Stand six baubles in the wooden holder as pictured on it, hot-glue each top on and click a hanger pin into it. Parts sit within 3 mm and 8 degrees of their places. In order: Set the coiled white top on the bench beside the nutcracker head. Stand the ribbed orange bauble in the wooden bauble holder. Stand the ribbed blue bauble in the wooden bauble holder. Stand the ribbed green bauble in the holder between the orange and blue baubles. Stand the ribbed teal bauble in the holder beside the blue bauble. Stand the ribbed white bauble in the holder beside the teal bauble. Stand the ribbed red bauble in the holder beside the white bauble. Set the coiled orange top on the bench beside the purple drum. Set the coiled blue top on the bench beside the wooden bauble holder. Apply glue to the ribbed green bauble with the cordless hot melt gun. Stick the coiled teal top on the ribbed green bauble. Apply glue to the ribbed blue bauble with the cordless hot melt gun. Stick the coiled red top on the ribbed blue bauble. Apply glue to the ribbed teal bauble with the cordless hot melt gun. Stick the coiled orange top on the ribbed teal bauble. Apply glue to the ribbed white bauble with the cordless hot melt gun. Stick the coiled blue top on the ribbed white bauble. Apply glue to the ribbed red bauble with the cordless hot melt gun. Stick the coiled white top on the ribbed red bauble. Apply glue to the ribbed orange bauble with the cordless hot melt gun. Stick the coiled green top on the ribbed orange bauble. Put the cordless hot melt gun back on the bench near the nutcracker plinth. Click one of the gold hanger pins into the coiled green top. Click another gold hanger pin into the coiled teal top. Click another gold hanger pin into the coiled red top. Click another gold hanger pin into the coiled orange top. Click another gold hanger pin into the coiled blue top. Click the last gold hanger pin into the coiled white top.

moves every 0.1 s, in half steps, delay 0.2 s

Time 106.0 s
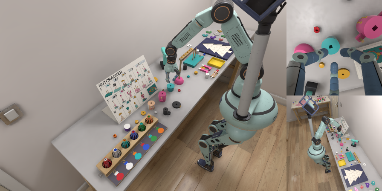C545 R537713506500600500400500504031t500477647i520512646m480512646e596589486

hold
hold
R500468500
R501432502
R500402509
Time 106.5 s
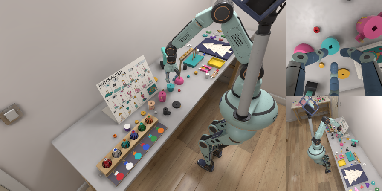C545 R537713506500600500400500504031t500477647i520512646m480512646e596589486

R499392521
R498400553
R497418587
R495454610
R498482624
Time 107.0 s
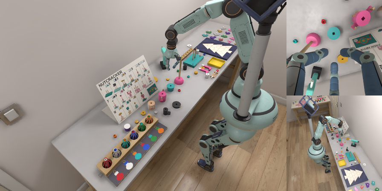C545 R537687514499600500400499504031t500477647i520512646m480512646e607582484

R509500628
R526508626
R547512618
R563514610
R577514602
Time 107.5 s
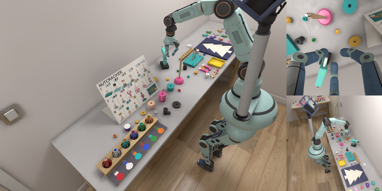C545 R540684547500600499400500504031t500477647i520512646m480512646e604588496

R586512593502498499500
R593512590
R596512583
R598512578
R601512574
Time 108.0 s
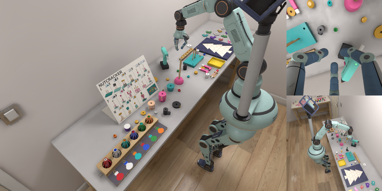C545 R563687574500600499400500503031t500477647i520512646m480512646e609591508

R605512574
R607510573
R606512572
R606512572
R603516571
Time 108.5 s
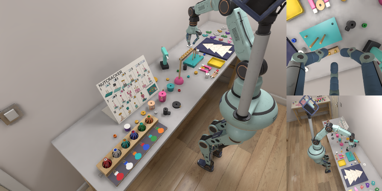C545 R588690592500600500400500503031t500477647i520512646m480512646e618594518

R604522573
R601536570
R594550565
R580572556
R566592545502498499500
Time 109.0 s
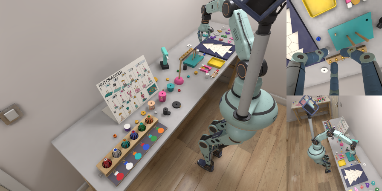C545 R618697614500600500400500503031t500477647i520512646m480512646e629603532

R539600527
R515598512
R504582503
R500558500
R499530498
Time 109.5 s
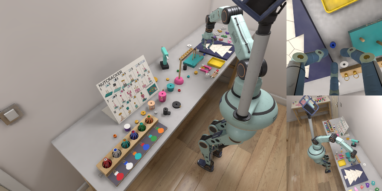C545 R631721623500600500400500502031t500477647i520512646m480512646e635619544

hold
hold
hold
R500524504
R501546506
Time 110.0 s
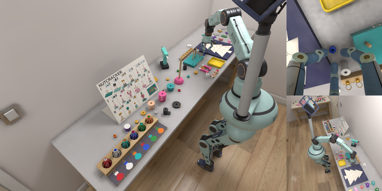C545 R631727622500600500400500502031t500477647i520512646m480512646e634622546

R502550504
R501536502
R500520500
hold
hold
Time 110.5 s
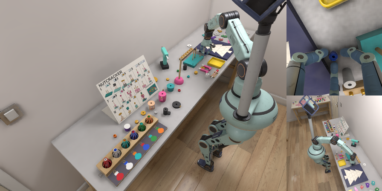C545 R631736623500600500400500502031t500477647i520512646m480512646e634628549

hold
Rt500505500i496498500m504498500
hold
Rt500505500
Rt500505500i496498500m504498500
Rt500505500i496498500m504498500
Rt500505500i496498500m504498500
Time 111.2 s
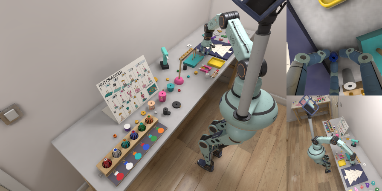C545 R631737623500600500400500502024t500481647i517510646m482510646e634629549

Rt500501499i499499499m501499499
Rt500502498i498498498m502498498
hold
Rt500502499i498499499
hold
hold
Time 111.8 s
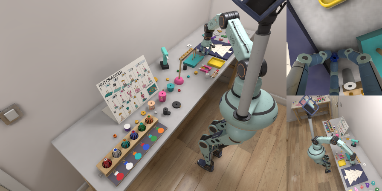C545 R631737623500600500400500502018t500485646i515508646m485509646e634628549

R500468500
R500432500500496500500
R500400496500492500500
R497386486498490501500
R491390460498488501500
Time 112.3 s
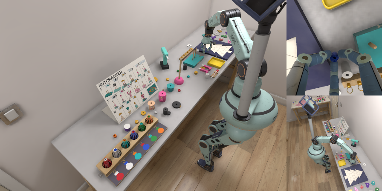C545 R631727623500600500400500500018t500485646i515509646m485509646e634624547

R485406431500486500500
R478434404500486500500
R472460384497488499500
R470482374497488499500
R470498374498486501500
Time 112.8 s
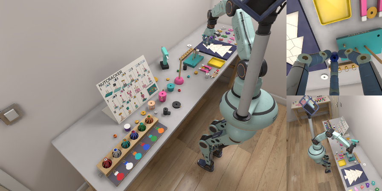C545 R628704609500600501401500490018t500485646i515509646m485509646e633601531

R466506376498486501500
R461508376497486499500
R456508379497486499500
R452508379498488501500
R448506381498488501500
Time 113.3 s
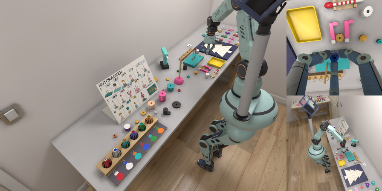C545 R619703575500600501403500477017t500485646i515509646m485509646e630584509

R444506385498486501500
R438508388498486501500
R436508387498486501500
R433508391498488501500
R430508390498488501500m502500499
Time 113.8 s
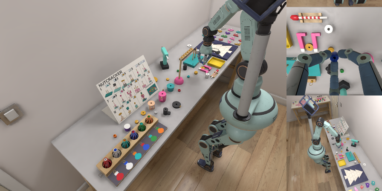C545 R603705540500600501407500464017t500485646i515509646m485509646e628576490

R427506391498486501500
R426506394498486501500
R424508395498488501500
R425508392496488502500
R426508394496486502500
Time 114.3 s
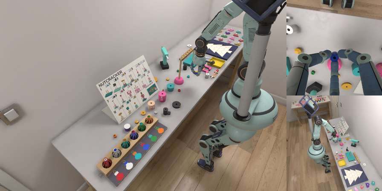C545 R586706513500600501411501454018t500485646i515509646m485510646e627574480

R424508395498486501500
R423508393498488501500
R423506393496488502500
R423508393496486502500m501498500
R423508393498486501500
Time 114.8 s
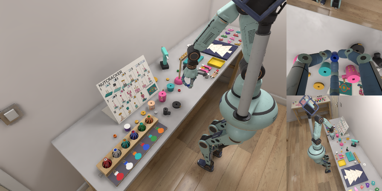C545 R565709481501600501418501443018t500485646i515509646m485510646e618576475

R423510393498488501500
R423514393498488501500
R423522393498486501500
R426532399496486502500
R434546410496488502500
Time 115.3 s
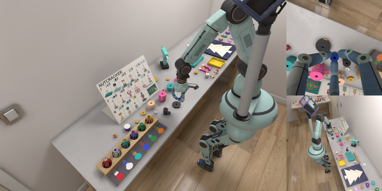C545 R545711452501600501426501433018t500485646i515509646m484509646e602582466

R447558426498490501500
R466560455499492503500
R483550480499494503500
R494528492
hold
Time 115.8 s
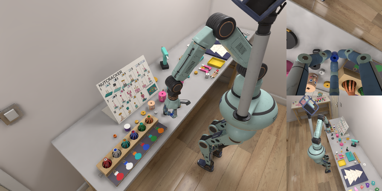C545 R532725433500600500433500426018t500485646i515509646m484509646e585594454

R500502500
hold
R500504500
R504526503
R507546505
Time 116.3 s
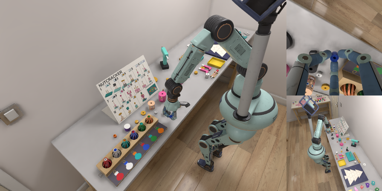C545 R532727432500600500434500425018t500485646i515509646m484509646e583596453

R506548504
R503538501i497499499m503499499
R500520500
hold
R500500500
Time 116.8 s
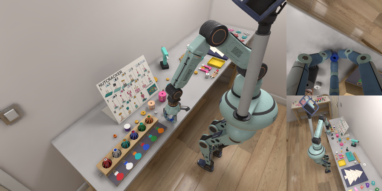C545 R533737433500600500434500425018t500485646i515509646m485509646e578601452

hold
Rt500501499i498499499m502499499
Rt500501500i499500500m501500500
Rt500499500i501501500m499501500
Rt500497500i503502500m497502500
Rt500495500i505503500m495503500
Rt500493500i505502500m495502500
Ri503501500m497501500
hold
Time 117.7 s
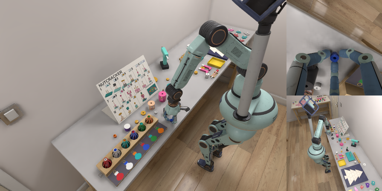C545 R533737433500600500434500425023t500482646i517511646m482511646e578602452

hold
hold
R497470504t500487500i511506500m489506500
R497436511496504502500t500476500i522512500m479512500
R494410528489514505500t500474500i524514500m477513500
R490402546482522509500i517510500
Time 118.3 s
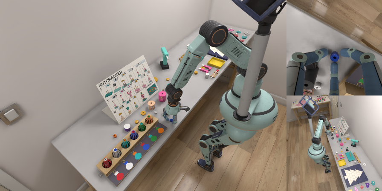C545 R533735433500600500434500425035t500474646i522513646m478513646e579601452

R487398563480526513500t500492500
R491402574480526513500
R494408586477526512500
R497416596477528512500
R499428604480528513500
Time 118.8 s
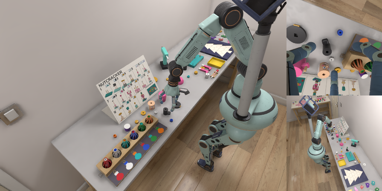C545 R530709446489598486422482440087t500448647i545526646m456526646e597585466

R502440609480528513500
R505450612480526513500
R507454615480526513500
R508458617480528513500
R508460617480528513500
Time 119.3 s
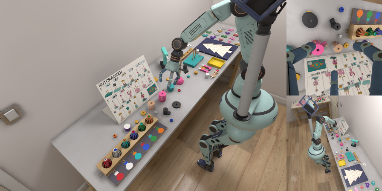C545 R530690474472591470413463468088t500448647i545526646m455526646e613578477

R509464619480526513500
R513468622480528513500
R516474620480528513500
R519478621480526513500
R521484620480526513500
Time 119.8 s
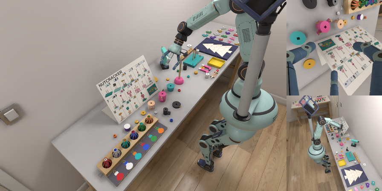C545 R531680503455581463414450496088t500448647i545526646m455526646e617578487

R524490622480528513500
R528496621480528513500
R530502621478528514500
R530512620480528513500
R530524617480528513500
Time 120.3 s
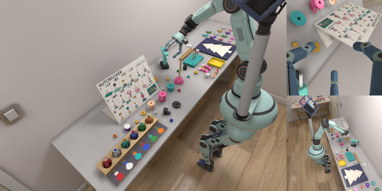C545 R537674540434565462425442531088t500448647i545526646m455526646e617585503

R529540611480528513500
R529558604478528514500
R524576596478528514500
R519588582480528513500
R515594564481526512500
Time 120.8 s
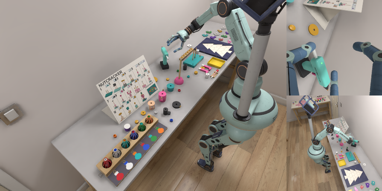C545 R545682571419549469443444561088t500448647i545526646m455526646e618599525

R510588546485524510500
R506574530488518508500
R505554518492514506500
R503528510495508503500
hold
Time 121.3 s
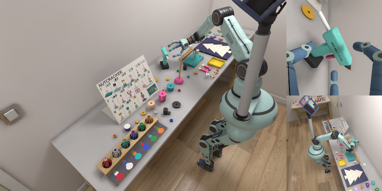C545 R548705588409536480463451579088t500448647i545526646m455526646e619620541

hold
R499500498
hold
hold
R478500496
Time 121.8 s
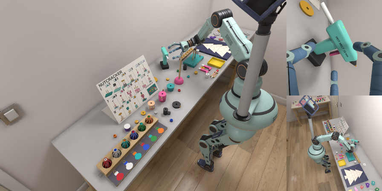C545 R549708589408535483467453582088t500448647i545526646m455526646e619623543

R458498492
R448498491
R451498491
R460500491
R470500495
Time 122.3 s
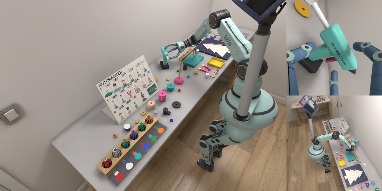C545 R541708588408535482467453582088t500448647i545526646m455526646e616623541

R486498498
R496498500
hold
hold
Rt500505500i496497500m504497500
hold
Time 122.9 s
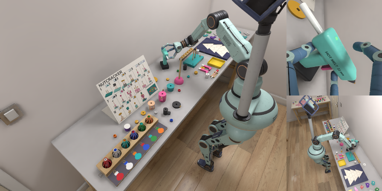C545 R535708587408535483467453582088t500448647i545526646m455526646e612624540

Rt500505500i496497500m505497500
Rt500505500i495498500m505498500
Rt500505500i495498500m504498500
Rt500505500i496498500m504498500
Rt500505500i496497500m504498500
Rt500505500i496497500m504498500
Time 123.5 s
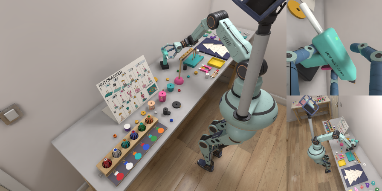C545 R535708587408535483467453582074t500456647i539523647m461522646e612624540

Rt500505500i496498500m504498500
Rt500500499i496498500m499500500
Ri496498500m499500500
Rt500503500i498499500m502498500
Rt500508499i495497499m507495499
Rt500512498i491495497m512493497
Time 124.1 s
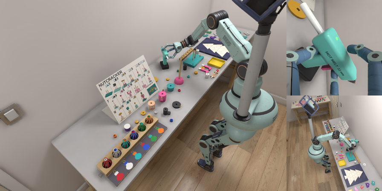C545 R535708587408535483467453582066t500458646i534519647m464521647e612624540

Rt500510498m510494497
Rm509494498
Ri491494498
R500500500
hold
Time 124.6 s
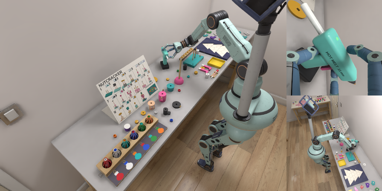C545 R535708587408535483467453582061t500461646i533519646m467519646e612624540

R500484500i492494498m507496499
R500452500497500499500
R495420487494496496500t500507498i494494498
R490402463487492491500t500507499i497496499m509496498
R484408434481488489500i497497499
R478426408481488489500
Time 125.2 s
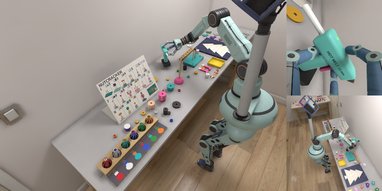C545 R534699586408535481466455582059t500461646i530517646m466519647e613617537

R474448392480488488500m508495498
R470464383478488489500
R470476379478486489500
R470486379478486489500
R470490379478488489500
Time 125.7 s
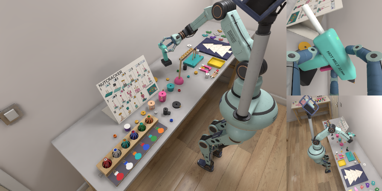C545 R528681560415540465453474585059t500461647i531517646m466520647e611600522

R470492376480488488500
R470490380481486489500
R470490380479486490500m507494498
R470492379478488489500
R469492377478488489500
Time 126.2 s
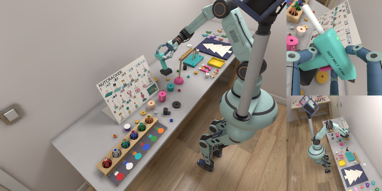C545 R520678527424541449442495582059t500462647i531517646m466520647e607593509

R469492377478486489500
R470490380480486488500
R470490379480488488500
R470492379478488489500
R470492380478488489500
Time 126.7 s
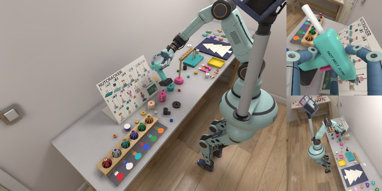C545 R513676493436537433434517573059t500462647i531517646m466520647e601590498

R470490380478488489500
R470490380478488489500i496498499m506493498
R470492379478488489500
R468494379480488488500
R469494381480488488500
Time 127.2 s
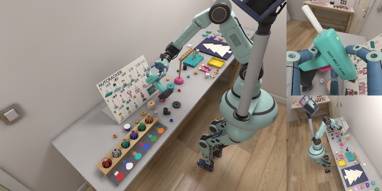C545 R505674459447530420430537560059t500462647i531517646m466520646e593591488

R469498381478490489500
R469502381479490490500
R470518383478488489500
R472542393478488489500
R480566421478490489500
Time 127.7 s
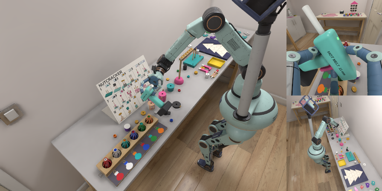C545 R498673428458521412429553546059t500462647i531518646m466520646e582597477

R488584463481492489500
R495582494487494493500
R500562504494496496500
R502536504
hold
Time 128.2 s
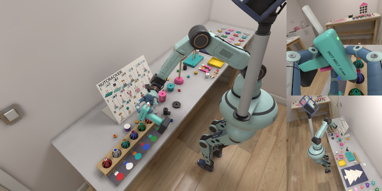C545 R493690408469508405431567528058t500463647i531518646m467520646e566616470

R500502500
R500498500
hold
R503496501
R510496502
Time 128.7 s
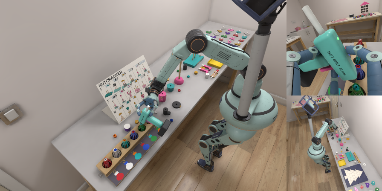C545 R493695408470508405431567527058t500463647i531518646m467520646e564620470

R510494502
R505496502
hold
hold
R500500500497500499500m506492498
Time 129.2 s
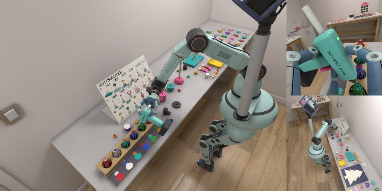C545 R495694408470508405431567527058t500463647i531518646m467520646e565619471

hold
R500498500
Rt500510497i489493497m511488496
Rt500517495i480488493m519483492
Rt500518494i478487492m521482491
